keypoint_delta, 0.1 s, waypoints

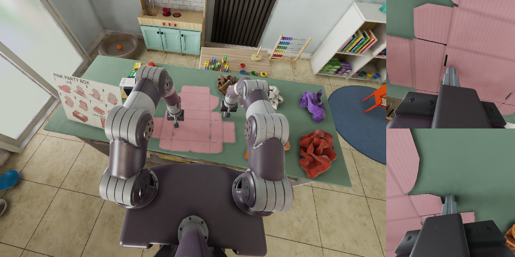R 211 825 535, 0 100 0, 100 0 -5, 0. L -100 808 463, -1 100 1, 100 1 -5, 0. Base. Head 3 62. Camera 839, 0 88 47, 100 0 0

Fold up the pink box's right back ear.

R497503501499500499499500499 L520516482507499498498500499 B499499500 E499500
